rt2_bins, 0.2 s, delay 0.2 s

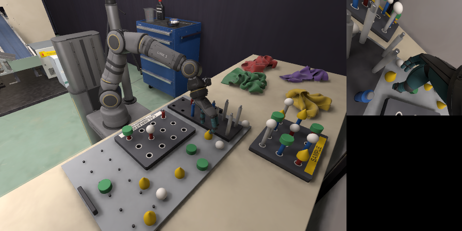R 526 147 71, -1 0 -100, 97 -25 -1, 45, tips 13 11 105, 20 68 106, 5 68 105. Base. Camera 799 -297 514, -57 55 -61, 70 71 -1

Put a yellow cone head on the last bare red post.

0 128 129 128 128 128 128 111 128 128 128 128 128 128 128 128 128 128 128 128
